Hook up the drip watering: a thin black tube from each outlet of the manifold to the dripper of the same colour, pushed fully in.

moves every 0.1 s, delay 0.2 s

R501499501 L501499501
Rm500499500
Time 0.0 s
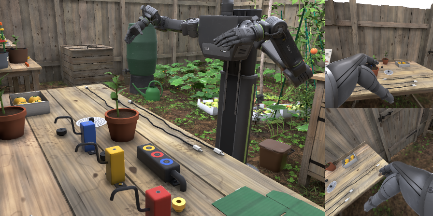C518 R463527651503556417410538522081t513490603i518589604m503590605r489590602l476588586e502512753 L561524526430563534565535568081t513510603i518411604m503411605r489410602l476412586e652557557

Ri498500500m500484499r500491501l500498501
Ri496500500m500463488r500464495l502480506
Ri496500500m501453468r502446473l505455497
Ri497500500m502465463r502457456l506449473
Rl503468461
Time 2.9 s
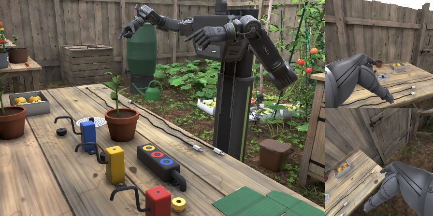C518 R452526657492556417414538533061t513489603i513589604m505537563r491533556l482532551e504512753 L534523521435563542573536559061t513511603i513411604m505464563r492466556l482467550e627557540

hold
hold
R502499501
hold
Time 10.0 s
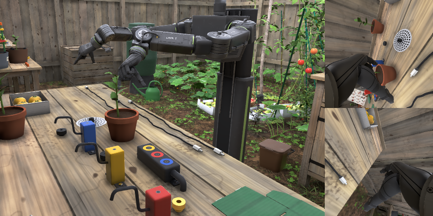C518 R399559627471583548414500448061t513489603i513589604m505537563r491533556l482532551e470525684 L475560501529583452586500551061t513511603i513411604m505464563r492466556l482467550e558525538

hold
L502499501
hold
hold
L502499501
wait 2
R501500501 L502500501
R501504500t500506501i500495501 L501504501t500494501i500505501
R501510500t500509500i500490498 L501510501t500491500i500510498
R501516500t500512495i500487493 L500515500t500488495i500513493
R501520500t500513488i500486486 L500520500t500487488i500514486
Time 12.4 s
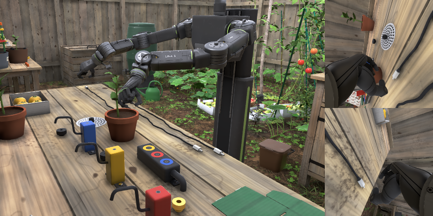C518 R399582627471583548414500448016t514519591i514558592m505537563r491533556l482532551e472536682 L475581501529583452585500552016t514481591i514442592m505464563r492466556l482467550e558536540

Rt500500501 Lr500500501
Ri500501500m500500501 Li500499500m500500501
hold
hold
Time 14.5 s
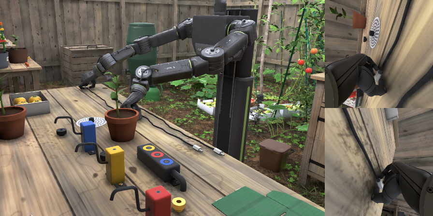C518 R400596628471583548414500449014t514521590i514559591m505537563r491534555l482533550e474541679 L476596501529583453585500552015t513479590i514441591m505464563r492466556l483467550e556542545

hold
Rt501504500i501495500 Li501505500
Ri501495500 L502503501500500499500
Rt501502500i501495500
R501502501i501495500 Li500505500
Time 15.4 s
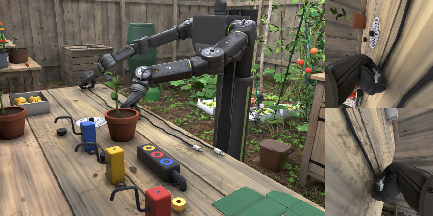C518 R399596628471583547414499449005t514526590i515552591m505536563r491534555l482533550e474541679 L475596501529583452585500552007t514474590i515446591m505464563r492466556l483467550e556542545

Rt502513493i503486492m500500497r500500497l500500498 Lt501498500i501504501
Rt503518489i504481488l501500498 Lt501502500i500501500
Rm500500497 Lt501494497i501507497m500500498r500500498l500500499
Rt503518490m500500497r500500498l501501498 Lt502486492i503514492m500500497l500500498
Rr500500498 Lt503481489i504518489r500500497
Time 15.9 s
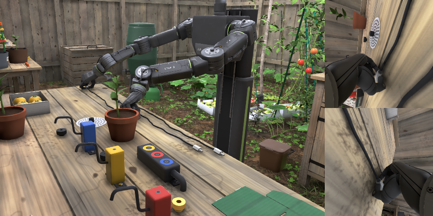C518 R399596628472583548414500449002t515529589i515550590m505536560r491534553l482533548e474541679 L475596501529583452585500552005t514473590i515448591m505464563r492466556l483467550e556542545

Ri504482489m500500497r500500498l500500498 Lm500500497l501500498
R501498500r500500498l500500498 L501499500i504517490m500500497r500500498l501500498
R501493500 L501494500t502483491r500500498e499495499
R501487500t502517490m500500498r500501498l500500498 L501489500m500500497r500500498l500500498e500492497
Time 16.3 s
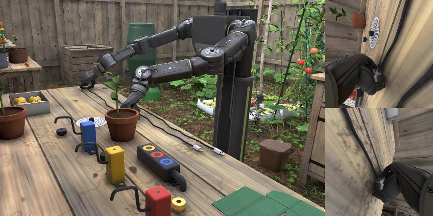C518 R399596628472583548414500449001t515529589i515550590m505537557r492534551l482534546e474541679 L475596501529583453585500552001t515470588i515450590m505464559r492466553l483467548e556542545

R501481501498501500500t501516491i503484489m500500498r500501498 L502485500t502485492i504516491r500500498l500500498
R502478502495502500500t500511494i502488493m500500498r500501498l500501498 L502481501501500501500t501489494i502512493m500500497r500500498l500500498
R502474502491504500500t500506497i502492496m500501498r500501498 L502478501503499504500t500494497i501508496r500500498l500500498
R501470501487506500500i500492496 L501471501506498506500i500508496m500500498r500500498
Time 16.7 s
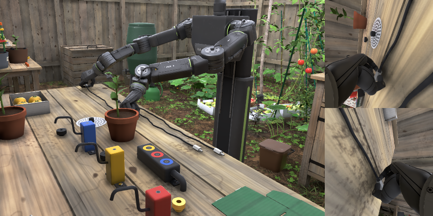C518 R399593627472583547414500449001t516529589i515549591m505537554r492535549l482534544e473540680 L475594501529583453585500552001t515470589i515450591m505464556r492467551l483467546e556540544

R501465500483508500500m500501499r500501499 L501465501509497509500m500499498r500499498l500499499
R501462500481509500500 L501458501511497510500t502493497
R502459500481509500500 L501452501511496511500
R502458500481509500500 L501449501511496512500
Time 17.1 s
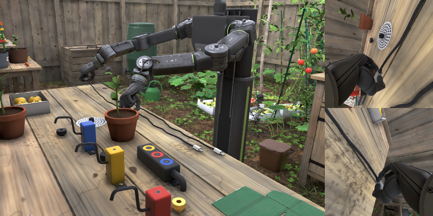C518 R399584627475589537411494455002t514528589i517549591m505538553r492536547l482535543e472537685 L475585501525587458584502554002t514471589i516450591m505463553r492467548l482467544e559537540

R503457500481509500500t502509497i501491496e497488514 L500448502511496512500t501491496i501509496r499499499l500499499e508481491
R502456500481509501500 L500448502511496512500e506480491
R502455499480509501500 L500449502511496511500
R503454499480509500500 L500449503511497511500
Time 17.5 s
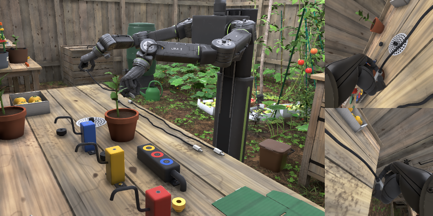C518 R400571626478596519407485467003t515528590i517549591m505538552r492536547l482535543e471534691 L475569502514594470581506558002t515471590i515451591m505463552r492466548l482466543e563532536

R503453499480508500500 L500449503510497510500
R503451499481508500500 L500449503510497510500e500479497
R503450499481509500500 L500448503509497510500e501471496
R503449499481509500500e498486502 L500450502509497509500e501468497
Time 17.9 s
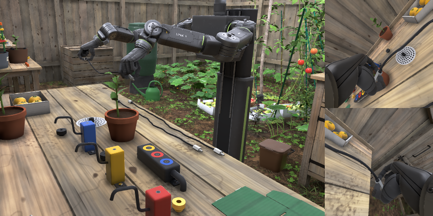C518 R400555625479598499404479481003t515528590i517549591m505538552r492536547l482535543e471531695 L474553503503598483578509562002t515471590i515451591m505463552r491465547l482465543e565526533

R503448499481509500500e498480503 L500452502508497508500e500468500
R503450498483508501500e498477504 L500457503507498507500e499471500
R503456498486506501500e498475502 L500464503506498506500e499478502
R503468499490504500500e499480502 L501474502504499504500e498484502
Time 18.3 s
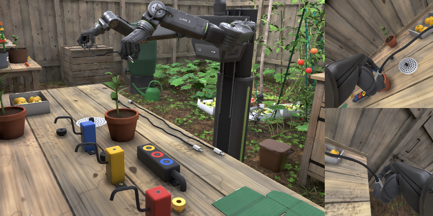C518 R401538624478595480403477496003t515528590i517549591m505538552r492536547l482535543e470526697 L473536504493599493575510566002t515471590i515451591m505463552r491465547l482465543e566516532

R502481500
hold
hold
hold
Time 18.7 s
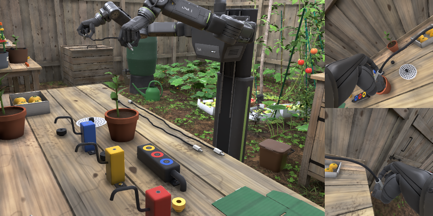C518 R402527623476592469403476505003t515528590i517549591m505538552r492536547l482535543e470519699 L473526504487599498573511567002t515471590i515451591m505463552r491465547l482465543e567510532

L501499501
hold
hold
B503504501
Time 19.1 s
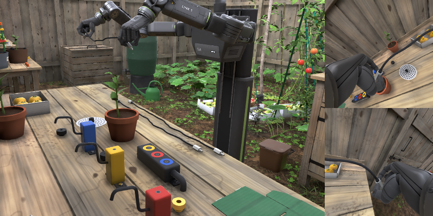C518 R402526623476592468403477505003t515528590i517549591m505538552r492536547l482535543e470519699 L472526504487599498573511567002t515471590i515451591m505463552r491465547l482465543e567509532

B507512503
B513520505
B518528507
B522536509
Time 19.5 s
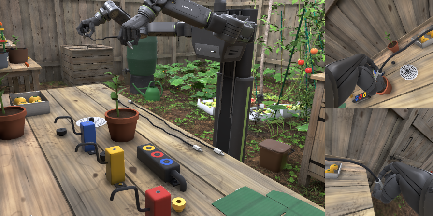C518 R401526621476592468403477505003t515528590i517549591m505538552r492536547l482535543e470519696 L473525503487599498573511568002t515471590i515451591m505463552r491465547l482465543e567509530

B526543511
B529548512
B532552513
B534555514
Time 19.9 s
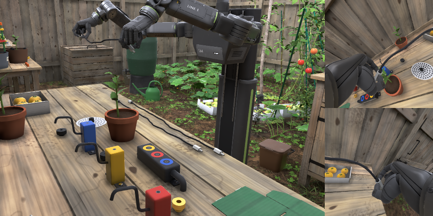C518 R403526598477592467403477502003t515528590i517549591m505538552r492536547l482535543e469519675 L477526481487599498571511569002t515471590i515451591m505463552r491465547l482465543e570510512

B536557514
B536558514
Ri500491495 B536559515
Rt502510496 B535557515
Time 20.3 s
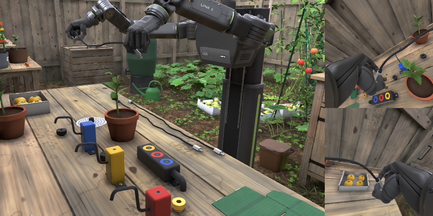C518 R406526563479592466403477498003t515528590i517549591m505538552r492536547l482535543e469519643 L485526449487599497568511572002t515471590i515451591m505463552r491465547l482465543e577509483

R502498501 B533554514
B530550512
B528545511
B524539510
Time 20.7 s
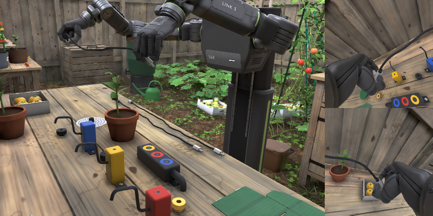C518 R411526525480592466403477494003t516528591i515549591m505538552r492536547l482535543e470519609 L495526415487599497565511575002t515471590i515451591m505463552r491465547l482465543e585509454

B520532508
B515524506
B510516504
Lt500491497i502509495r500499500 B505508502
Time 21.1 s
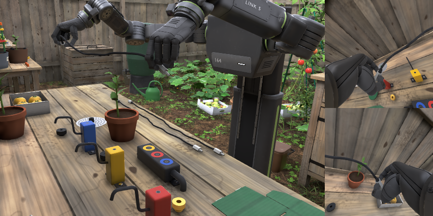C518 R415526500481592465403477491003t516528591i515549591m505538552r492536547l482535543e472518585 L502526392488599497563510577002t515471590i515451591m505463552r491465547l482465543e592509434

hold
hold
hold
hold
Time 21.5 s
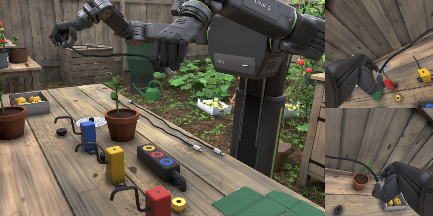C518 R417526493481592465403477490003t516528591i515549591m505538552r492536547l482535543e472519579 L505526387488599496562511578002t514472590i516451591m505463552r491464547l482465543e593509428

hold
hold
hold
hold
